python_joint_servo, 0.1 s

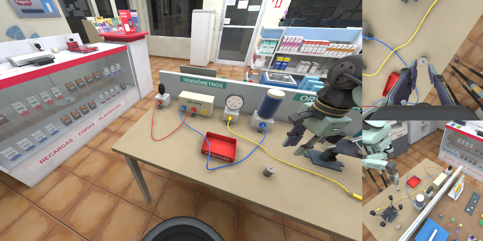R joints 105 110 -72 100 -69 102 -96, 525 -366 175, 1 -3 -100, -99 -11 -1, 26. Torso joints 578. Base. Camera 241 3 517, 76 3 -64, 3 -100 0
arm.servo_j([1.825, 1.914, -1.262, 1.746, -1.201, 1.787, -1.668])
arm.gripper.move(0.026)
torso.move(0.578)
base.move(0.000, 0.000, 0.000)

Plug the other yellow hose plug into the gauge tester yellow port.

arm.servo_j([1.903, 1.908, -1.293, 1.684, -1.224, 1.795, -1.599])
